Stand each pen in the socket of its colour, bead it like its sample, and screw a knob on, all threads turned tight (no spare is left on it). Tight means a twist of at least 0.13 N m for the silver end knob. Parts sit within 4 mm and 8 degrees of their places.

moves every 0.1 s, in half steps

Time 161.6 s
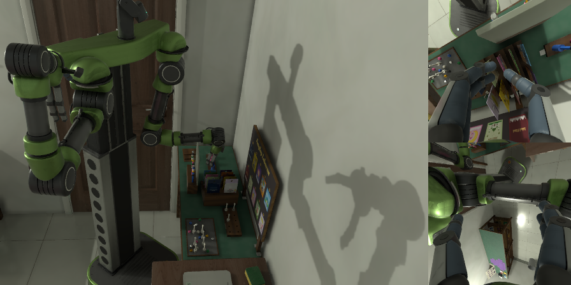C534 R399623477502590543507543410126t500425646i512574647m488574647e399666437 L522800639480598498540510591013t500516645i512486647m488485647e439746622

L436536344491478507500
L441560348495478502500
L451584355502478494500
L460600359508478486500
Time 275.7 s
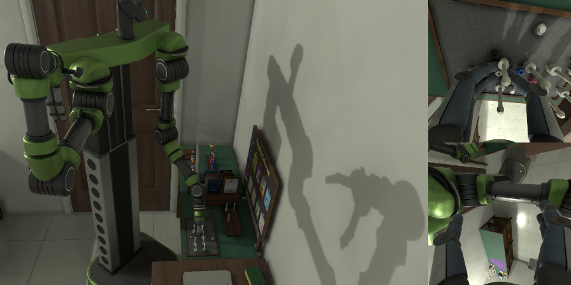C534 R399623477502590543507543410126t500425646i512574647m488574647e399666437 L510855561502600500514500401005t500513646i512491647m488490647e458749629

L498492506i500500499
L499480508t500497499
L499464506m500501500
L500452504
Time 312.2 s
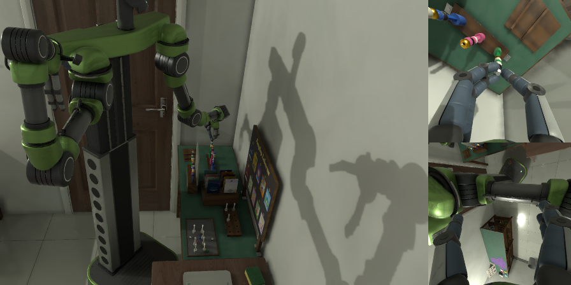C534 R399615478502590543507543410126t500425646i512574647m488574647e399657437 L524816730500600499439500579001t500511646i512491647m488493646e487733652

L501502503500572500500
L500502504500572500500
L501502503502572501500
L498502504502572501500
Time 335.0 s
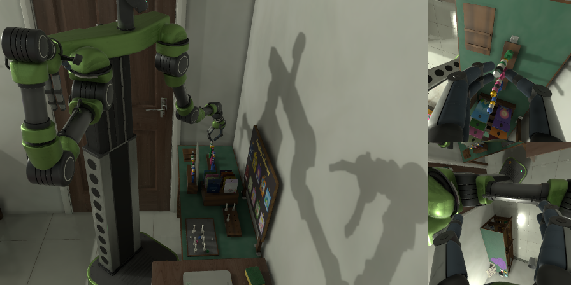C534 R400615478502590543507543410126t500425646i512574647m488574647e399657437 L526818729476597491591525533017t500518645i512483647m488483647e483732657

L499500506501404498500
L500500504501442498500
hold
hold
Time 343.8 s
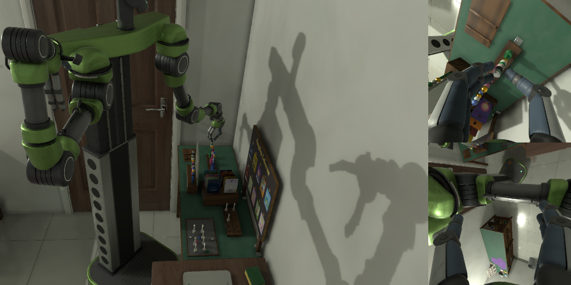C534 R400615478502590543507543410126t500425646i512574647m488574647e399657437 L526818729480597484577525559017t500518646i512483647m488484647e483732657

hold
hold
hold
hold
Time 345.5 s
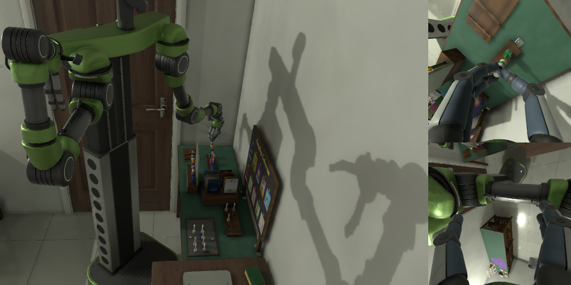C534 R400615478502590543507543410126t500425646i512574647m488574647e399657437 L526818730483597483570525567001t500509646i512490647m488492647e483732657

L499498497500558500500i500506497m500506498
L502498494500596500500
L501500494500628500500t500492497
L501500492500644500500
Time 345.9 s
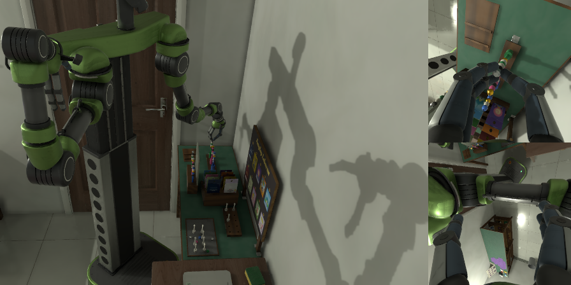C534 R400615478502590543507543410126t500425646i512574647m488574647e399657437 L526818729475597493594525524000t500509646i512490647m488492646e483732657

L501500494501652498500t500491496i500507497m500506498
L499500493499654497500t500490496i500508497m500507497
L497500492499654497500
L494500493498654499500
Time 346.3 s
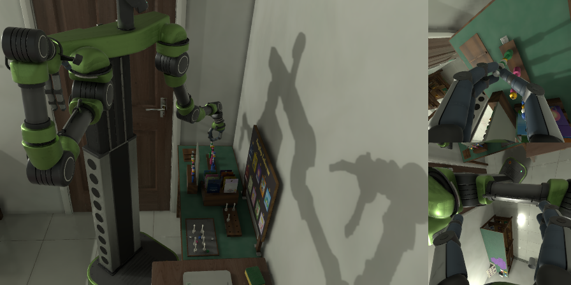C534 R400615478502590543507543410126t500425646i512574647m488574647e399657437 L526818728479597514581525447000t500508645i512490647m488493646e484731658

L492500494498654499500
L491498496498654499500
L492498499498654499500
L492498499497654501500
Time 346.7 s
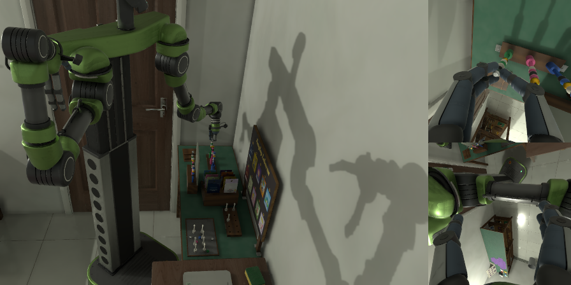C534 R400615478502590543507543410126t500425646i512574647m488574647e399657437 L525818727496597525515525404000t500508645i512490647m488493646e485731660

L491500501497652501500
L488500502499652502500
L489500504499652502500
L491500505499654502500
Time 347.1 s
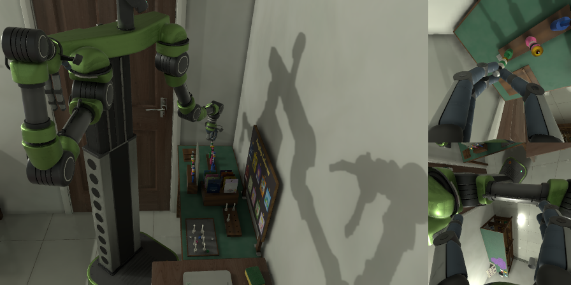C534 R400615478502590543507543410126t500425646i512574647m488574647e399657437 L524818728515597520440525424000t500508645i512490647m488493646e486730660

L493498506499654502500
L494498508499654502500
L494498508499654502500
L496500509499654502500
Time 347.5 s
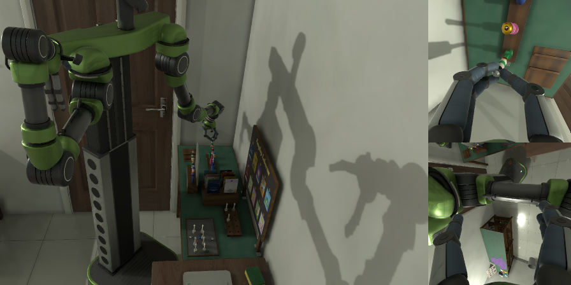C534 R400615478502590543507543410126t500425646i512574647m488574647e399657437 L524818729525597502403525494000t500508645i512490647m488493646e486731659

L498500510499654502500
L501500509502654501500
L502498510502654501500
L505498509502654501500
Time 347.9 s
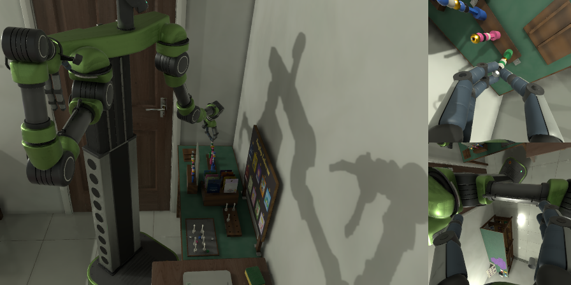C534 R399615478502590543507543410126t500425646i512574647m488574647e399657437 L524818729518597483431525568000t500508645i512490647m488493646e485732658

L506500507502654501500
L507500505502654501500t500492496i500509496
L505500504502638501500
L503498503503612499500
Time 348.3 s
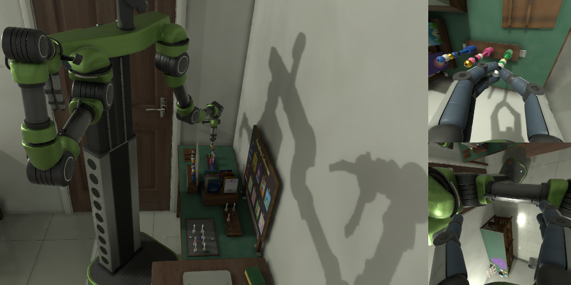C534 R400614478502590543507543410126t500425646i512574647m488574647e399657437 L525818730500597475501525597000t500507645i512490647m488493646e484732656

L503498503503576499500
L501498503501544498500
hold
L497500501
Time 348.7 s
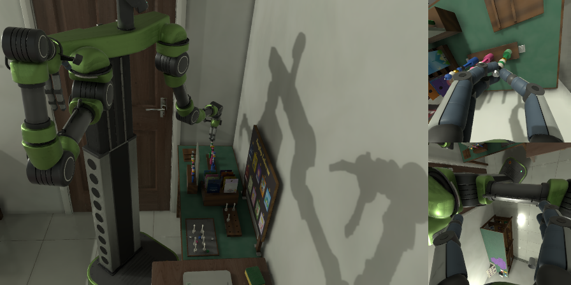C534 R400615478502590543507543410126t500425646i512574647m488574647e399657437 L526818730494597476525524594000t500507645i512490647m488494646e484732656

hold
hold
hold
hold
Lt500496498i500505498m500502499
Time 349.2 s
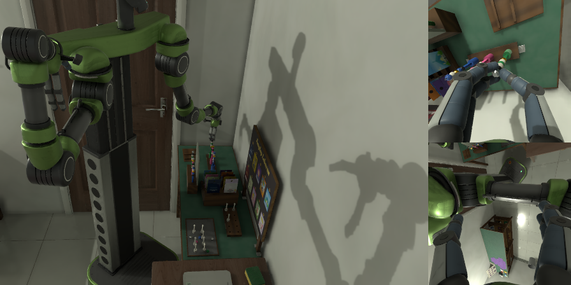C534 R400615478502590543507543410126t500425646i512574647m488574647e399657437 L526818730494597476526524594000t500507645i512490647m488494646e484732656

Lt500501500i500501500m500499500
Lt500502500i500499500m500498500
Lt500502500i500497500m500497500
Lt500503500i500496499m500495500
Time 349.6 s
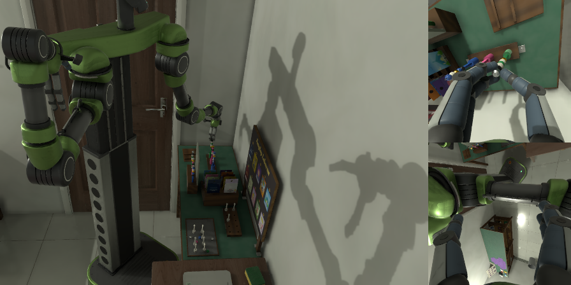C534 R400615478502590543507543410126t500425646i512574647m488574647e399657437 L526818730494597476526524594002t500509645i512488647m488493646e484732656

Lt500508500i500492499m500490500
Lt500509500i500491499m500487501
Lt500507500i500493499m500486501
Li500497500m500491501
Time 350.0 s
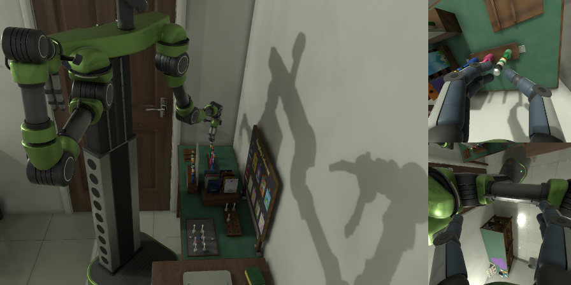C534 R400615478502590543507543410126t500425646i512574647m488574647e399657437 L526818730494597476526524594021t500518645i512479646m488481646e484732656

Lt500502500i500502500m500499500
hold
Lm500503500
hold
hold
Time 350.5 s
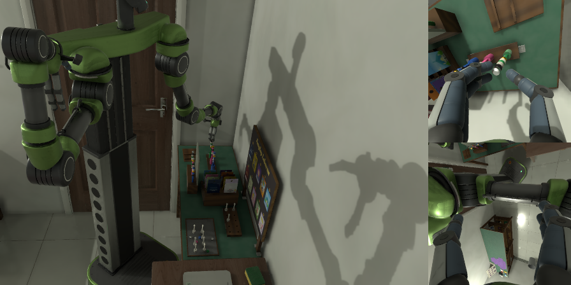C534 R400615478502590543507543410126t500425646i512574647m488574647e399657437 L526818730494597476526524593022t500520645i512480646m488480646e484732656

L497502501500482500500t500499500i500501500
L495504502499458502500t500490497i500507498m500507498
L493504501499420502500t500497499i500502499m500502499
L491502501499386502500t500489496i500509497m500509497
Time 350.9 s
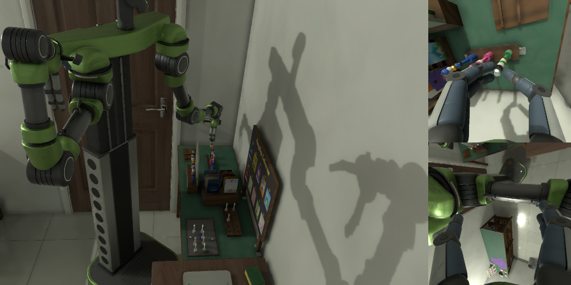C534 R400615478502590543507543410126t500425646i512574647m488574647e399657437 L525819730498597475508525596013t500514643i512484645m488484645e484732657

L489500500502362501500t500504502i500498502m500498502
L489500500502352501500i500497502m500497502
L490500498502348501500t500508503
L491500496502346501500t500503501
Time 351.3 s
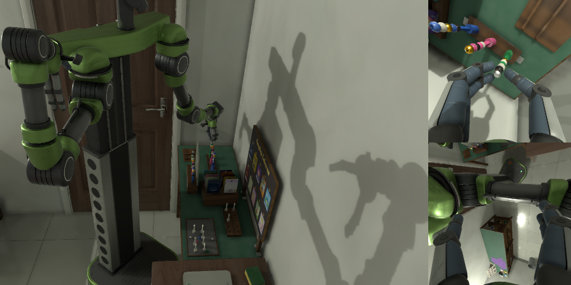C534 R400615478502590543507543410126t500425646i512574647m488574647e399657437 L524819729516597480440525576017t500518645i512483646m488483647e485732657

L492500494502346501500
L493500495499346502500
L496500494499346502500
L499498493499346502500
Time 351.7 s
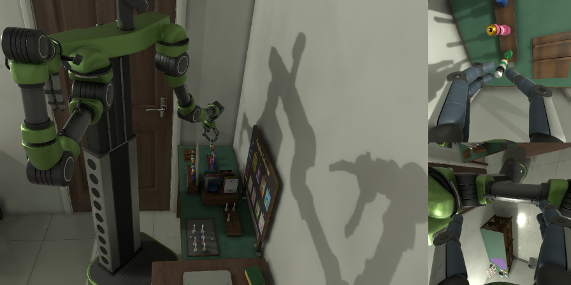C534 R400615478502590543507543410126t500425646i512574647m488574647e399657437 L524819728525597499403525506019t500519646i512483647m488483647e486731659

L499500493499346502500
L501498492500346500500
L502500494498346499500
L503500493498346499500
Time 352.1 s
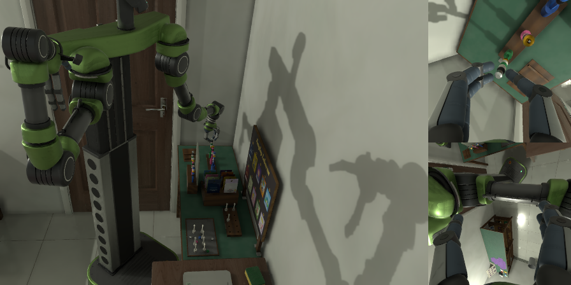C534 R400615478502590543507543410126t500425646i512574647m488574647e399657437 L525819728518597518431525432019t500519646i512483647m488483647e486730660

L504500495498346499500
L505500498498346499500
L507500499498346499500
L506500501498346499500
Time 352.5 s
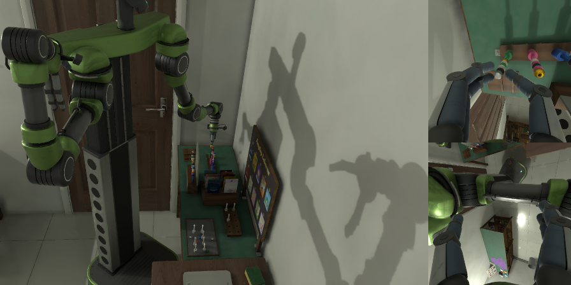C534 R400615478502590543507543410126t500425646i512574647m488574647e399657437 L525819727499597525504525403019t500519646i512483647m488483647e486730660

L507498503498346499500
L507498505498346499500
L506498507499346497500
L503500508499346497500
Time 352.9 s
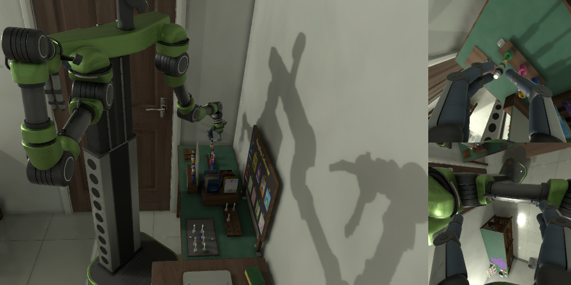C534 R400615478502590543507543410126t500425646i512574647m488574647e399657437 L526819728482597518568525431019t500519646i512483647m488483647e485731659

L501500509501346498500
L501500509501346498500
L498500510501348498500
L499500508501352498500
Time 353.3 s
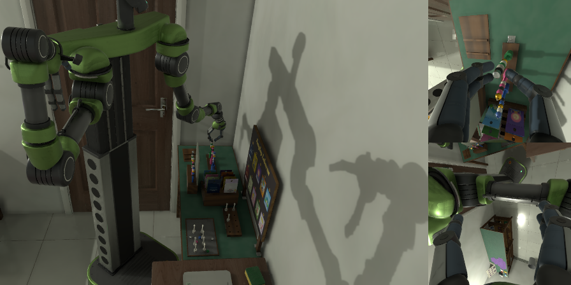C534 R400615478502590543507543410126t500425646i512574647m488574647e399657437 L526819729475597496596525514019t500519646i512483647m488483647e484732658

L499500508501376498500
L501498507501404498500
L500498504501442498500
L500500504501470498500
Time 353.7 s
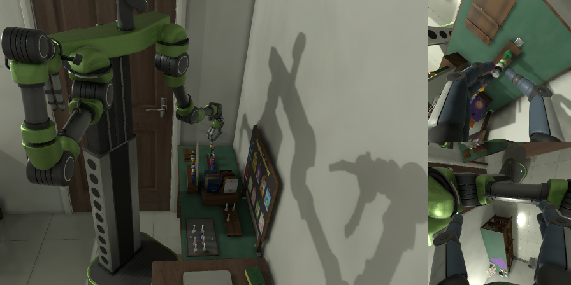C534 R400615478502590543507543410126t500425646i512574647m488574647e399657437 L526819729481597484574525562019t500519646i512483647m488483647e484732657

L499500502
hold
hold
hold
Lt500491500i500509500m500509500
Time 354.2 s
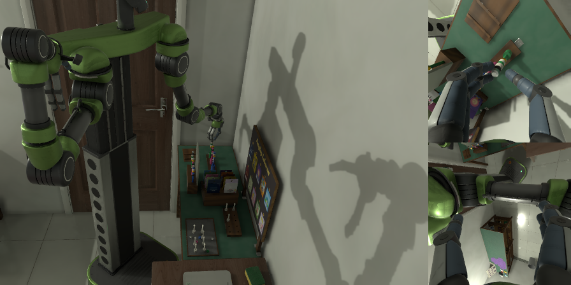C534 R400615478502590543507543410126t500425646i512574647m488574647e399657437 L526819730483597483569524569018t500518646i512483647m488483647e484732657

hold
Lt500492500i500508500
hold
L497500501t500496499i500505499m500504499
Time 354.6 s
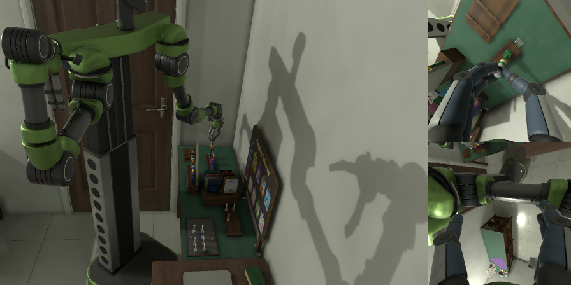C534 R400615478502590543507543410126t500425646i512574647m488574647e399657437 L526819730483597483569524568004t500511646i512490647m488490647e484732657

Lt500494499i500506499m500506499
Lt500493498i500508498m500507499
Lt500492497i500509496m500507498
Lt500492496i500510495
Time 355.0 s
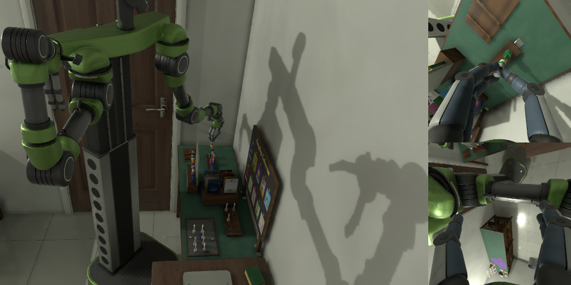C534 R400615478502590543507543410126t500425646i512574647m488574647e399657437 L526819730483597483569524568000t500509646i512491647m488493647e484732657

Lt500492495i500510494m500505497
hold
hold
hold
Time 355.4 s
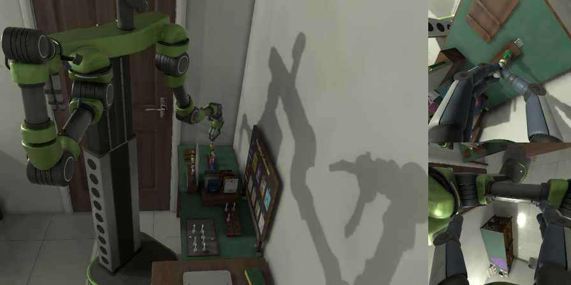C534 R400615478502590543507543410126t500425646i512574647m488574647e399657437 L526819730483597483569524568000t500509645i512492646m488494646e483732657

hold
L500498500500518500500
L501500498500542500500
L502500496500580500500
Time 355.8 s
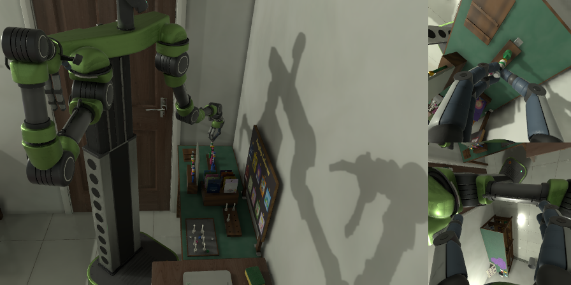C534 R400615478502590543507543410126t500425646i512574647m488574647e399657437 L526819729481597485576524560000t500509645i512492646m488494646e483732657

L501500494500614500500
L501500492500636500500
L501500492500648500500
L499500493501652498500
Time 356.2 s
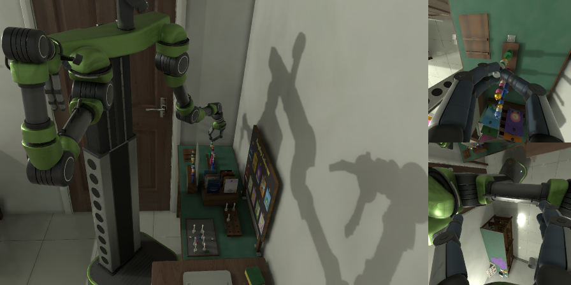C534 R400615478502590543507543410126t500425646i512574647m488574647e399657437 L526819728475597502597525495000t500509645i512492646m488494646e484732657

L497498492499654497500
L494498493498654499500
L492498494498654499500t500500502i500500501m500495502
L492500494498654499500m500493502
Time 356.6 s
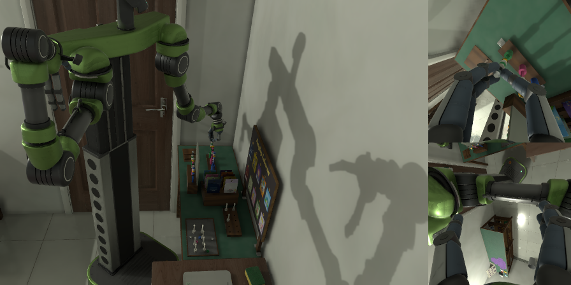C534 R400615478502590543507543410126t500425646i512574647m488574647e399657437 L526819728484597520561525425001t500510646i512490647m488493646e484731659

L491500496498654499500t500499502i500501501m500491502
L490500498497654501500t500497501i500504500m500492502
L489500500497654501500t500496499i500507499m500497501
L490500502497654501500t500495496i500508497m500504499
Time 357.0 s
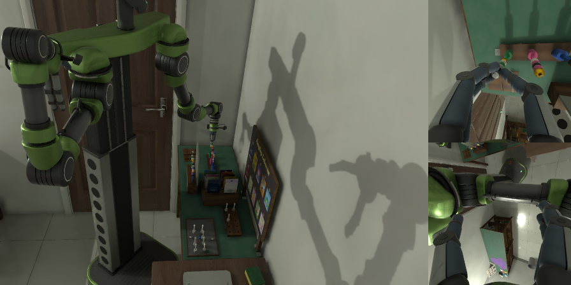C534 R400615478502590543507543410126t500425646i512574647m488574647e399657437 L525819727504597525485525404002t500509647i512493648m488485648e485730660

L490500502499654502500
L491500505499652502500
L491498507499652502500t500501500i500495500
L492498508499654502500t500502501i500491501
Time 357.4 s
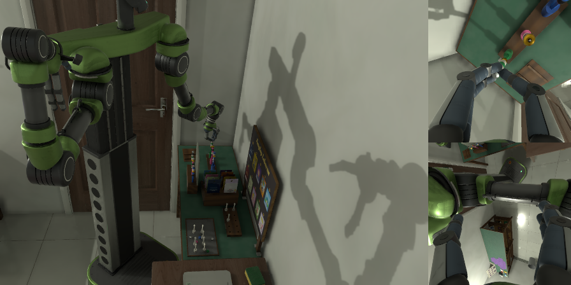C534 R400615478502590543507543410126t500425646i512574647m488574647e399657437 L524819728521597514419525446001t500509645i512494646m488488648e486730660

L494498508499654502500t500503501i500488501
L496500509499654502500t500502501i500488501
L498500510499654502500t500499500i500492502
L501500509499654502500i500499502
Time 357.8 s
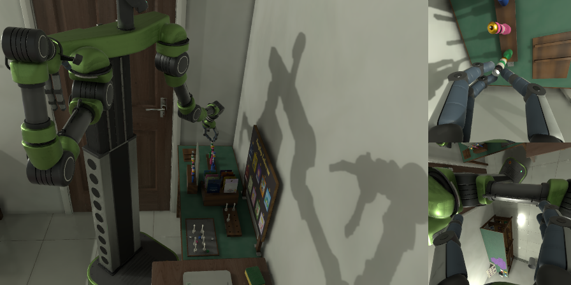C534 R400615478502590543507543410126t500425646i512574647m488574647e399657437 L524819729524597494406525524007t500510646i512482648m488490647e486731659

L501500509502654501500i500507501
L503500508502654501500i500509499
L503500508502654501500i500510498m500501500
L506500507502654501500t500499499i500513495m500503499
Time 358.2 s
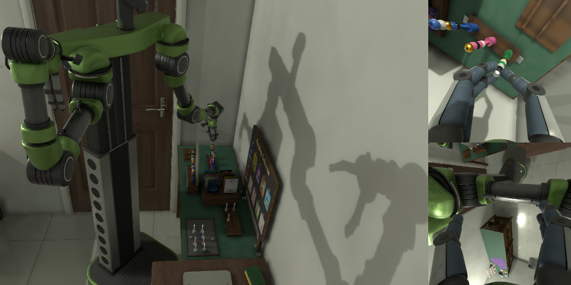C534 R400615478502590543507543410126t500425646i512574647m488574647e399657437 L525819730511597478455525586003t500510646i512489648m488491647e485731658

L507500505502648501500i500515493
L505500504502626501500t500497498i500515492
L503498503503596499500t500495498
L501498503503558499500t500493497i500510494
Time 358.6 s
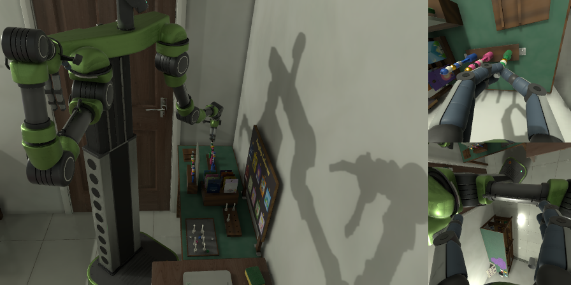C534 R399615478502590543507543410126t500425646i512574647m488574647e399657437 L526819730495597476517524595000t500510645i512499643m488492647e484732656

L501498503501530498500t500492498i500503498
L499500502t500500501i500487506
Lt500502502i500483508
Li500479507
